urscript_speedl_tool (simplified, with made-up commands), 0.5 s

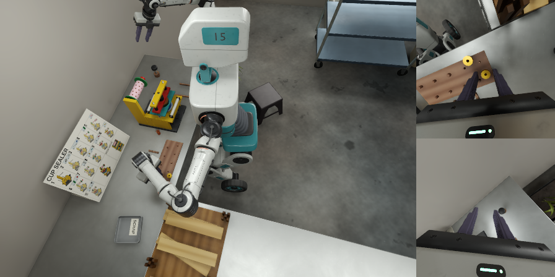R -464 898 1124, -50 86 4, 78 44 45, 46. L -382 1183 382, 0 100 0, -50 0 -87, 44. Base. Camera 1209, -8 89 46, 100 9 0

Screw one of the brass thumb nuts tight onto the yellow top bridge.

right: speedl(in_tool([0.000, 0.000, 0.000, 0.00, 0.00, 0.00]), a=5)
right: rq_move(163)
left: speedl(in_tool([-0.001, -0.001, 0.010, 0.00, 0.00, 0.00]), a=5)
left: rq_move(247)
set_base([0.000, 0.000, 0.000])
